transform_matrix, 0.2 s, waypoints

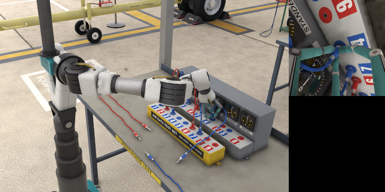R 699 -335 97, 44 4 -90, -53 82 -22, 10, tips 0 -12 198, 8 6 197, -12 3 199. Base. Camera -407 -1311 1020, 49 72 -49, 83 -56 1
matrix: -0.725 -0.529 0.441 0.699 -0.573 0.819 0.039 -0.335 -0.382 -0.225 -0.897 0.097; gripper: 0.010; thumb: 0.000 -0.012 0.198; index: 0.008 0.006 0.197; middle: -0.012 0.003 0.199
base: 0.000 0.000 0.000

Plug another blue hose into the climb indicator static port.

matrix: -0.728 -0.532 0.434 0.702 -0.574 0.818 0.039 -0.334 -0.375 -0.220 -0.900 0.071; gripper: 0.033; thumb: 0.000 0.015 0.187; index: -0.023 -0.013 0.182; middle: 0.024 -0.014 0.180
